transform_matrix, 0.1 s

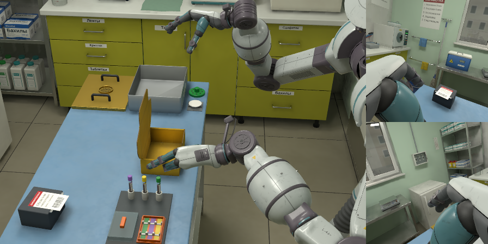R 691 -232 470, 68 36 -63, 61 -76 23, 119, tips 21 -14 152, 30 130 154, 6 130 155. L 676 238 262, 61 -43 -66, -74 -62 -27, 85, tips 21 14 152, 22 -130 153, 8 -54 93. Base. Camera 511 1496 1247, 8 -83 -55, -100 -10 0
right matrix: 0.398 0.611 0.685 0.691 0.544 -0.758 0.360 -0.232 0.739 0.230 -0.634 0.470; gripper: 0.119; thumb: 0.021 -0.014 0.152; index: 0.030 0.130 0.154; middle: 0.006 0.130 0.155
left matrix: 0.291 -0.736 0.611 0.676 -0.656 -0.618 -0.433 0.238 0.697 -0.275 -0.663 0.262; gripper: 0.085; thumb: 0.021 0.014 0.152; index: 0.022 -0.130 0.153; middle: 0.008 -0.054 0.093
base: 0.000 0.000 0.000

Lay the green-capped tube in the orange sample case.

right matrix: 0.396 0.611 0.685 0.692 0.544 -0.757 0.361 -0.232 0.739 0.230 -0.633 0.470
left matrix: 0.387 -0.729 0.565 0.669 -0.585 -0.667 -0.461 0.216 0.713 -0.152 -0.685 0.242; thumb: 0.021 0.013 0.152; middle: 0.009 -0.054 0.094
